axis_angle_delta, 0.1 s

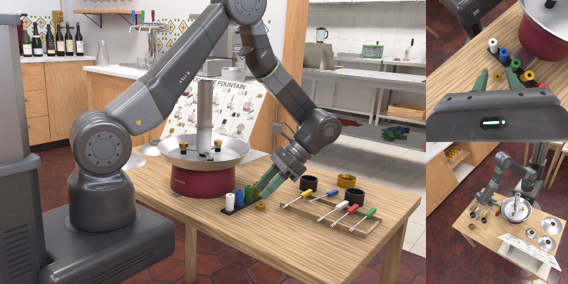R 416 -189 817, -50 42 -76, 64 76 0, 41. Base. Camera -366 -697 1219, 72 63 -29, 67 -75 3

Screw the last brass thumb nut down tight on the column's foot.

position: -0.1 -0.1 -0.1; rotation: -0.62 -0.21 0.76 0.6
base: 0.0 0.0 0.0
